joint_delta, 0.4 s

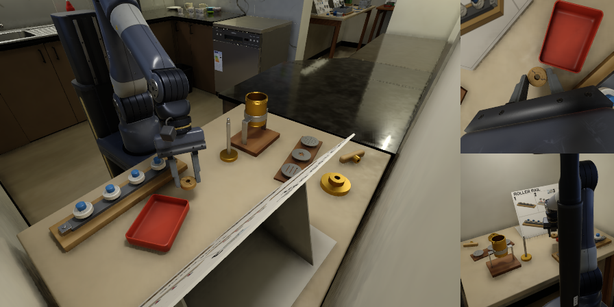R joints 14 14 105 -9 41 -156, 457 -122 67, 30 -18 -94, -54 -84 -1, 39. Torso joints 380. Base. Camera 816 -394 482, -50 61 -61, 78 63 -1

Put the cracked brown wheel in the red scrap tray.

R605525411512560467487 B500500500
